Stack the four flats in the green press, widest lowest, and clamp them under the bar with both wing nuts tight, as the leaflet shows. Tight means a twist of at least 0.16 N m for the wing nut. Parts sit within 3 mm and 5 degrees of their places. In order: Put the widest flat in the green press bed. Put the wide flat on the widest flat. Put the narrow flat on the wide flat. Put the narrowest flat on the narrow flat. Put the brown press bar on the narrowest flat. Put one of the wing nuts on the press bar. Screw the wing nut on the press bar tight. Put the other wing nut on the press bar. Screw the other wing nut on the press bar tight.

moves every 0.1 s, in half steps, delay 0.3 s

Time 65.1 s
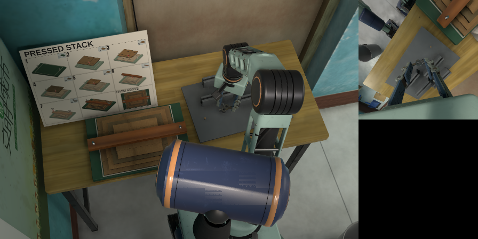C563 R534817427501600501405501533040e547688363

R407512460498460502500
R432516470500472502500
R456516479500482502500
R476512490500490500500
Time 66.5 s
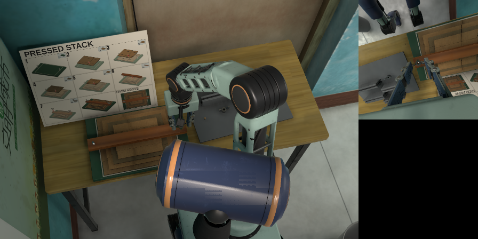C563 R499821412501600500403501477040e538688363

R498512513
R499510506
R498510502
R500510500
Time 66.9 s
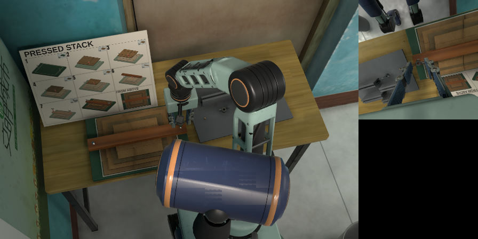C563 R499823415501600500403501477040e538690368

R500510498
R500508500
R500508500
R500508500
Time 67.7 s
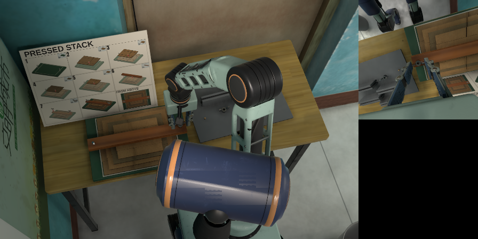C563 R498827416501600501403501477040e537692371

hold
R500502500500508500500
R500504500500550500500
R502504502500594500500
R502504502500614500500
R502504502500620500500
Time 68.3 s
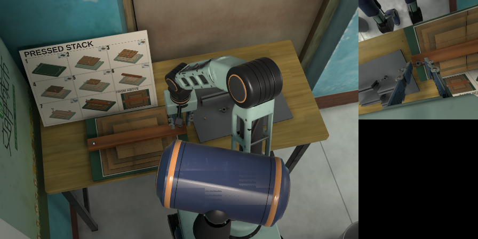C563 R498827416501600500401501484040e537692371

R502504500500622500500
R502504500500622500500
R502502502500620500500
R502502502502620500500
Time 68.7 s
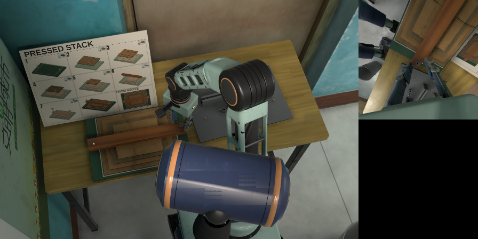C563 R498827415500600500422500563040e532691369

R502502500502622500500
R502502500500614500500
R502502500500570500500
R502502500500526498500
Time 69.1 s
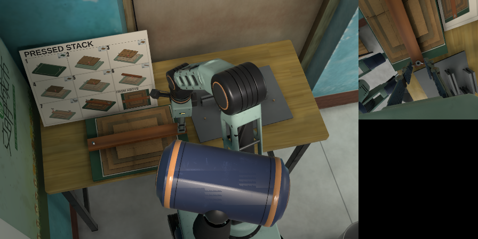C563 R498827415500600500500500600040e528690367

hold
hold
R502502500500500500510
hold
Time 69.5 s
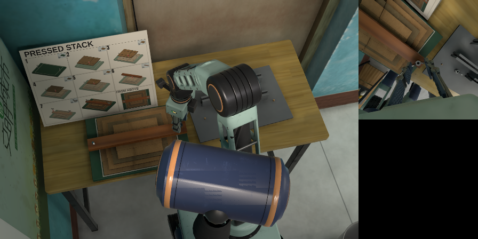C563 R498827415500600499542501591040e526690366

hold
hold
R504500499
R525502490
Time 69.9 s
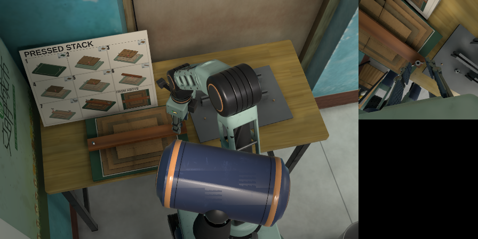C563 R498827415500600499542501591047e526690366

R543504480
R534502484
hold
hold
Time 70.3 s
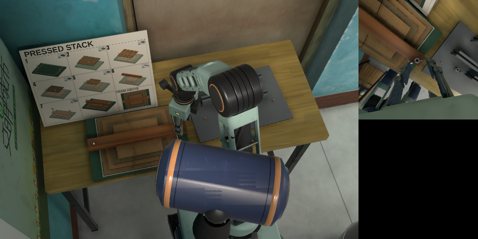C563 R502828414500600499542501591050e526690365

hold
R500500500500500500460
R500500500500500500460
R500500500500500500460
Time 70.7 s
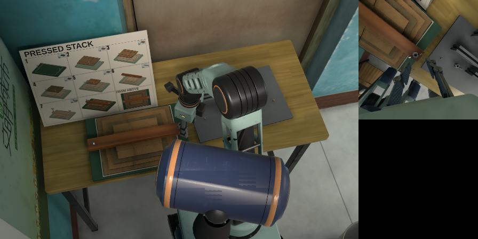C563 R505828412500600500542500591050e528689363

R500500500500500500461
hold
hold
R495500497
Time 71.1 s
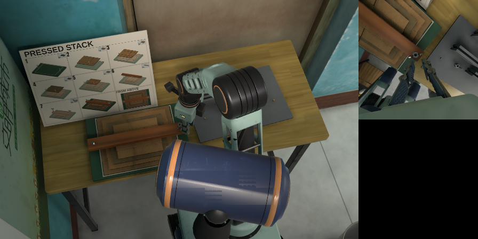C563 R505828412500600500542500591019e528689363

R476500478
R451502466
R435502487
R435500524
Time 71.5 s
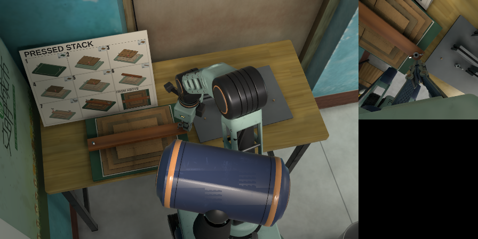C563 R504828412500600500542501591000e528689363

R456500559
R491502573
R532502567
R560500542
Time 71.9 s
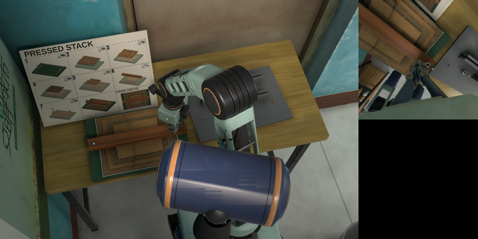C563 R491828412500600499542500591000e523690364

R573500499
R567500464
R537500436
R497500425
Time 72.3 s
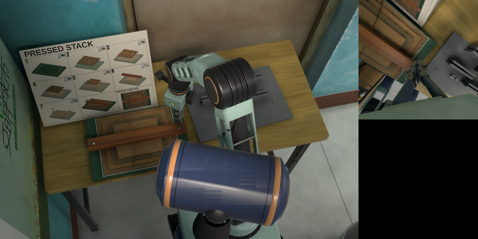C563 R499828423500600499542501591000e524693371

R459500438
R435500465
R429500511
R439502545
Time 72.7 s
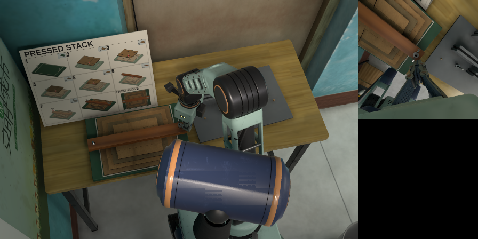C563 R503828410499600500542500591000e529689364

R472502568
R513500573500500500500e492518536
R550500554
R569500522
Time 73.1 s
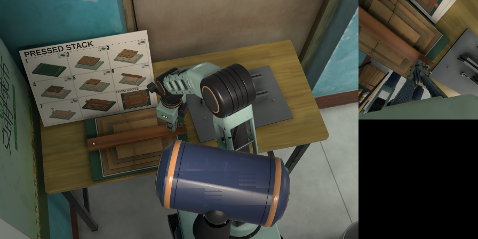C563 R490828414500600499542500591000e523691366

R569500479
R554500448
R515500426
R477500429
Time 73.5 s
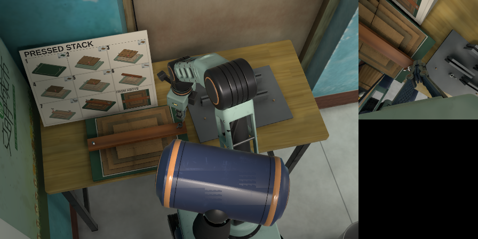C563 R499828423500600499542501591000e524693371

R445500453
R427500489
R432502530
R456502559
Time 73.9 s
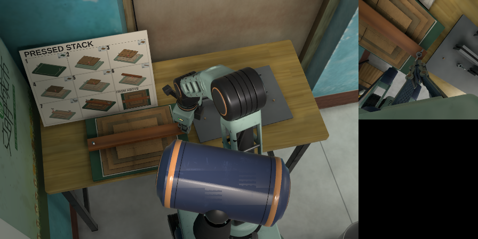C563 R502828409500600500542500591000e527689362

R497500572
R532500567
R562500538
R573502499
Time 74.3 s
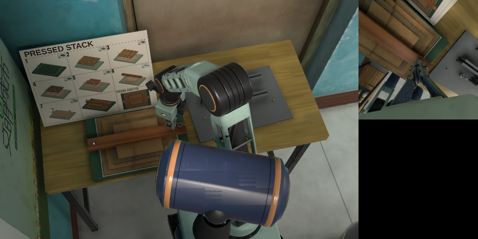C563 R490829416501600499542500591000e521692367

R562500460
R537500434
R493500426
R459500438
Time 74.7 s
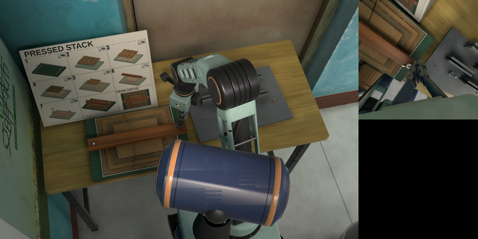C563 R503829421500600500542500591000e526692371

R434500473
R425500511
R443502547
R474502568
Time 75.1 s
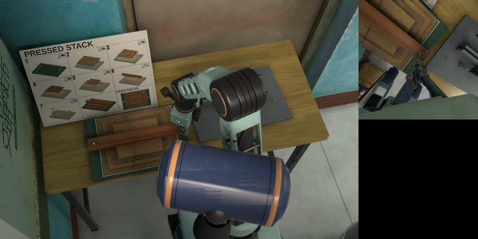C563 R502829409500600500542500591000e527689362

R520500566
R547500546
R540500521
R513500506
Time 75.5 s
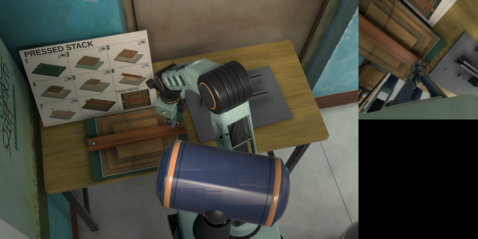C563 R491829418501600499542500591000e522692369

R480496489
R462494480
R471496485
R489498494
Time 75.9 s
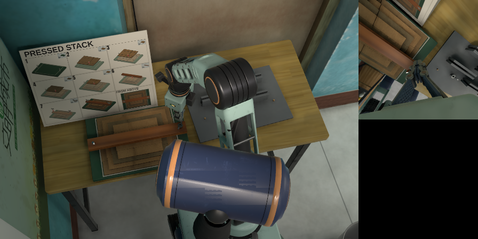C563 R497829422500600499542500591000e524693371

hold
R500500500
R500502500500500500540
R500500500500500500540
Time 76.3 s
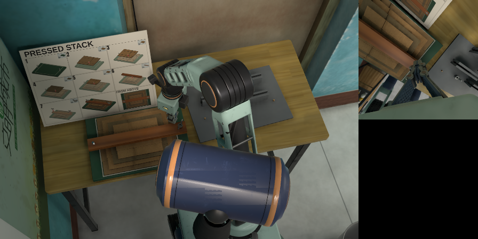C563 R492828420500600500542500591000e522693370

R500500500500500500540
R500500500500500500540
R500500500500500500540
R500500500500500500540
R500500500500500500540
R500500500500500500540
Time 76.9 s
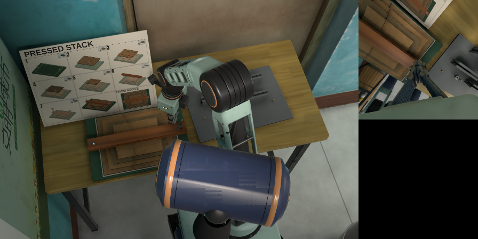C563 R492828420500600500542500591000e522693370

R500500500500500500533
hold
hold
hold
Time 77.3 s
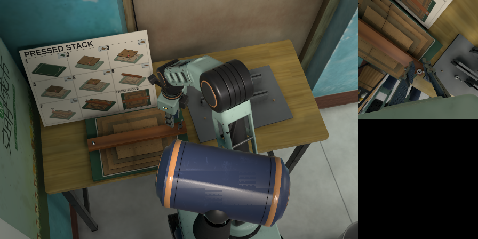C563 R492828419500600500542500591034e522693370

R504500497500498500500
R524500486500490500500
R542500474500484500500
R535500478500488500500
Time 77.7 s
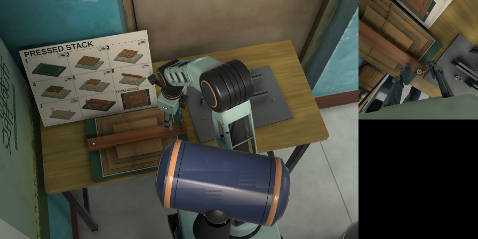C563 R492828419500600500541500591053e522693370

hold
hold
hold
hold
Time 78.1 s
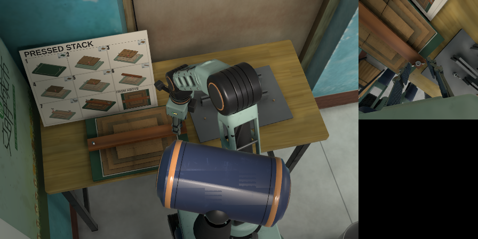C563 R498828416500600500534500594053e526691367

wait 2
R500500500500500500460
R500500500500500500460
R500500500500500500460
R500500500500500500460
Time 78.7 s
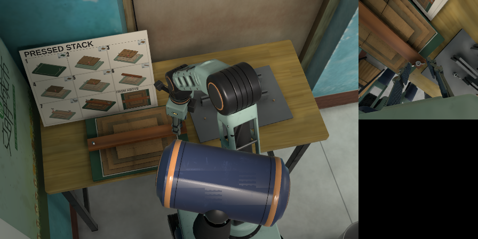C563 R498828415500600500534500594053e526691367

R500500500500500500490
R500500500500500500490
R500500500500522500490
R500500502500564500500
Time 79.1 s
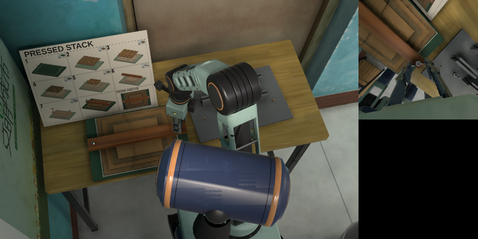C563 R498828415500600500534500594040e526691367

R500500502500596500500
R502500502500604500500
R502500502500594500500
R502500500500576500500
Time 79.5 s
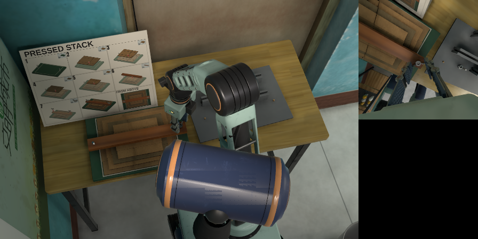C563 R498828416500600500561500579040e525691366

R502498500500562500500
R500498500500558500500
R500498502502544500500
R500500502502522500500
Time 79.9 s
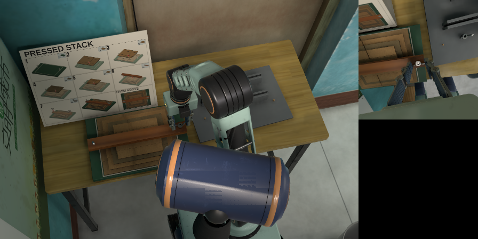C563 R498828416500600499594500533040e521691365

hold
hold
hold
hold
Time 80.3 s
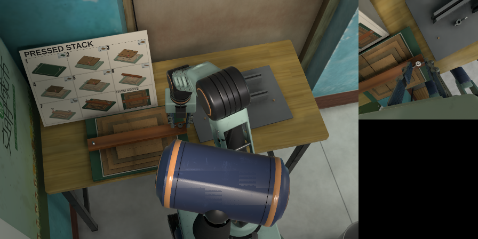C563 R498828416500600500600500503040e520691364

R502500500500502500512
hold
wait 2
R498488500
R500470500
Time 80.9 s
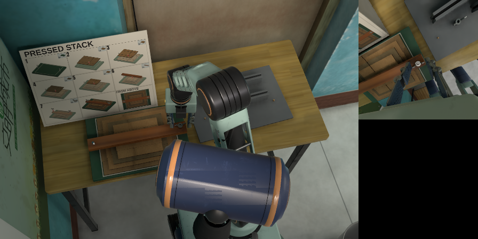C563 R498828416500600500600500502052e520691364

R514454508500496500500
R541446523498490500500
R568456541498482500500
R586480552500476500500
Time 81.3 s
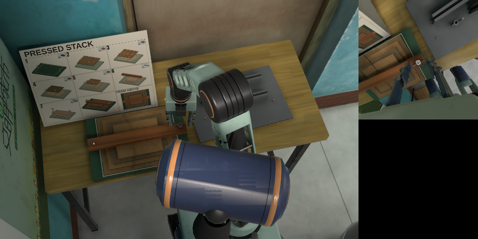C563 R498824416500600500600500502052e521690362

R595498554500474500500
R598506558500474500500
R590520551500478498500
R575538544500484498500
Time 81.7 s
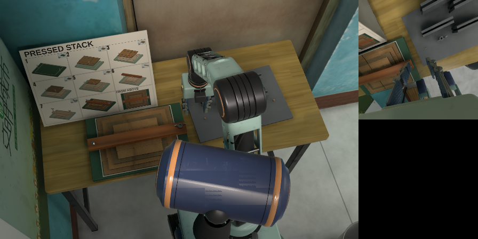C563 R511817423499600500599501514052e528688360

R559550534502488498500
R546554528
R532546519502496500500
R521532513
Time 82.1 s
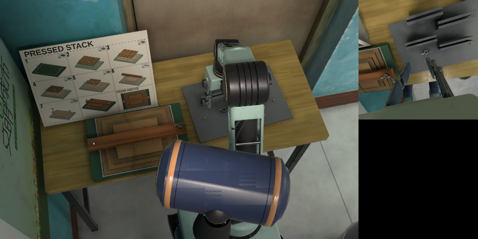C563 R532822435499600499595501531052e532691370

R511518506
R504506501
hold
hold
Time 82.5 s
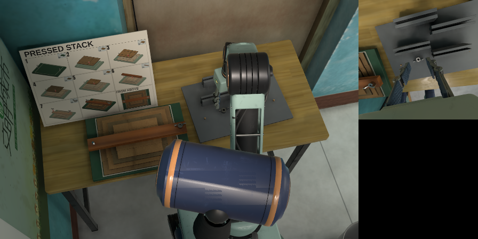C563 R538831439499600499594501534052e534696380

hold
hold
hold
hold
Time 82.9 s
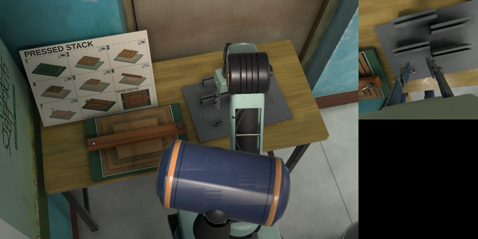C563 R538831439499600500594501534052e535697380

R491500483500498500500
R481500463500494500500
R474500448500492498500
R474502444500494498500
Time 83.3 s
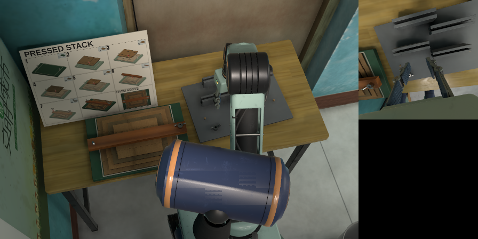C563 R538831439500600500594500534052e535697380

R477510453500494500500
R486518466
R493528483498498500500
R497534494e488516526
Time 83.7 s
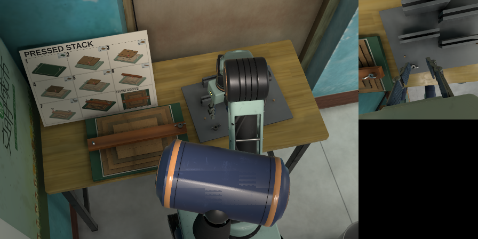C563 R533832428501600500592499538052e533693374

R500534500
R500528500
R502516502
R504512501
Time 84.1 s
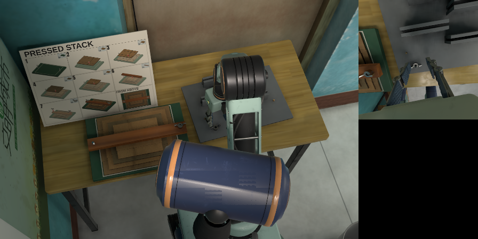C563 R531838425500600500592500540052e531694376

hold
hold
hold
R500500500500500500460
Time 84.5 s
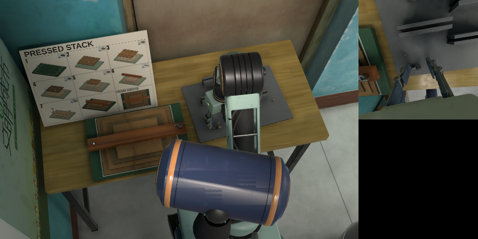C563 R532841425500600499592500540052e531696379

R500500500500500500460
R500500500500500500460
R500500500500500500460
hold
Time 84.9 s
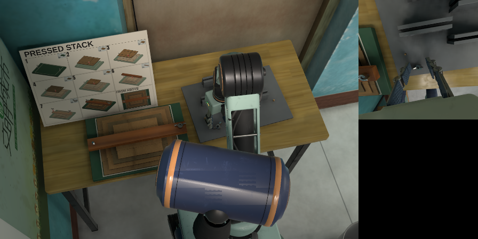C563 R532841425500600499592500540046e531696379

hold
hold
hold
R500496500
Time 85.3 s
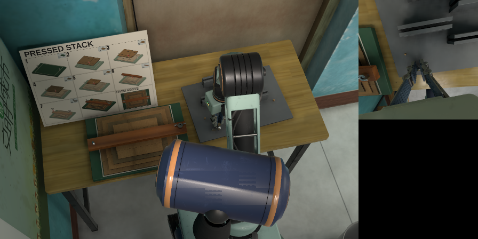C563 R532841425500600499592500540012e531696379

R500478500
R500456500
R496438499500492500500
R486428499500480500500
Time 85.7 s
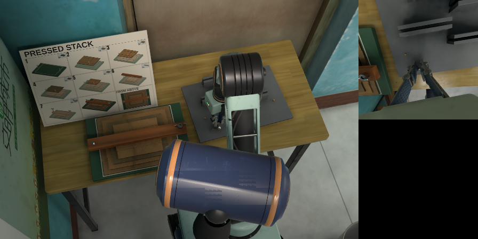C563 R532840425500600499592500540011e531696379

R464424492500450500500
R438430485498422500500
R413450477498410500500
R395474472498408500500
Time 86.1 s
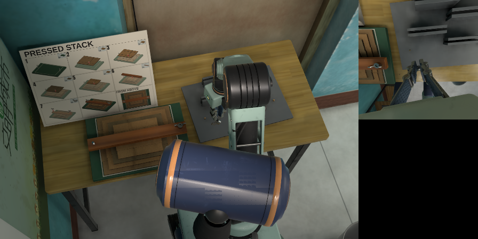C563 R529826424500600500587500550011e532691369

R387490469500410500500
R383498470500412500500
R383502468498414502500
R385502470498414502500
